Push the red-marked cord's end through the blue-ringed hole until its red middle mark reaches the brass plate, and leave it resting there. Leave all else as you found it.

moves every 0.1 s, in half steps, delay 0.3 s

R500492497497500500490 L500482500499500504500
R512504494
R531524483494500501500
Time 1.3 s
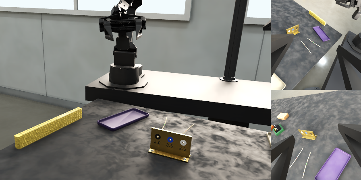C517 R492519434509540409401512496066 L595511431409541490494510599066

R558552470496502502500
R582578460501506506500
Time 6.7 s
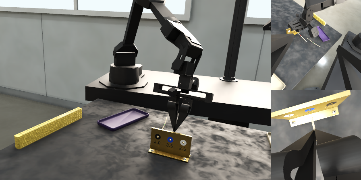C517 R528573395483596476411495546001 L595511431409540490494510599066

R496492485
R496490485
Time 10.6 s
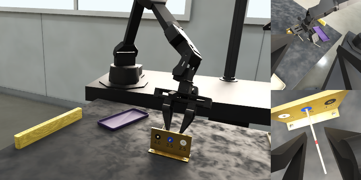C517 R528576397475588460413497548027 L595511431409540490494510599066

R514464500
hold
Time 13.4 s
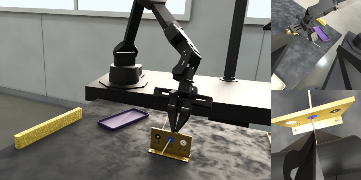C517 R527575393477589461411497546001 L595511431409540490494510599066

hold
R504458498491500499500
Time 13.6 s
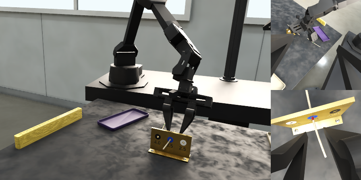C517 R527574393477589461411497546040 L595511431409540490494510599066

R508424510487500498500
R515392528483500500500
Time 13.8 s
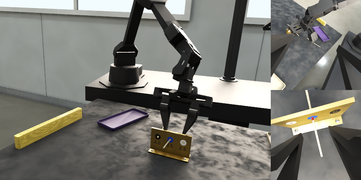C517 R527574392477589461411497546040 L595511431409540490494510599066

R521362539477498501500
R527358548476498500500
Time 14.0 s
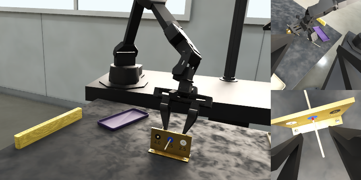C517 R526574393477589461411497546040 L595511431409540490494510599066

R528366554477498501500
R526386553480498501500
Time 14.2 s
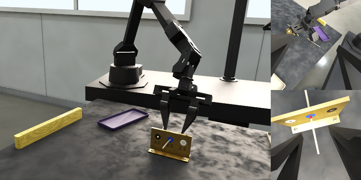C517 R527569395476588459411497546040 L595511431409540490494510599066

R522406545483500500500
R516428533
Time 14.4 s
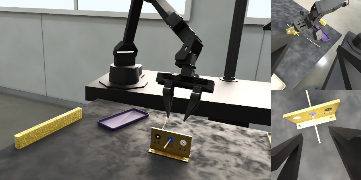C517 R529561399475586455411499546040 L595511431409540490494510599066

hold
R504458508490498498500
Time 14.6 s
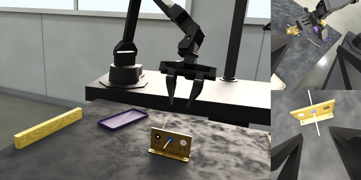C517 R530556402475584453411499546040 L595511431409540490494510599066

hold
hold
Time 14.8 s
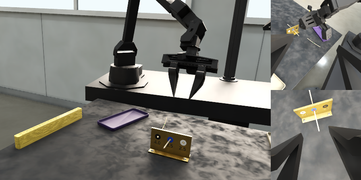C517 R532552405474583451411500546040 L595511431409540490494510599066

hold
hold
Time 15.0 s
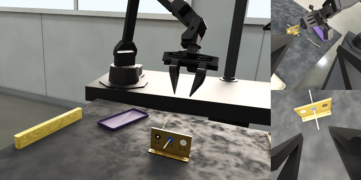C517 R532551406474583450411499546040 L595511431409540490494510599066

hold
hold
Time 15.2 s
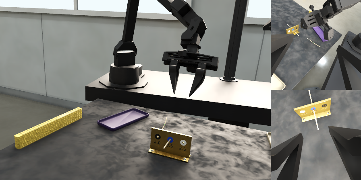C517 R532551407473582450411499546040 L595511431409540490494510599066

hold
hold
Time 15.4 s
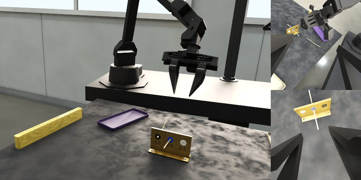C517 R532551407473582450411499546040 L595511431409540490494510599066

hold
hold
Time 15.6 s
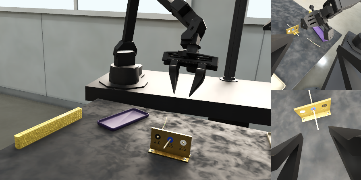C517 R532551407473582450411499546040 L595511431409540490494510599066

hold
hold
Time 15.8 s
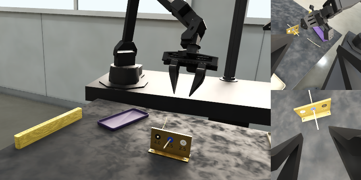C517 R532551407473582450411499546040 L595511431409540490494510599066

done
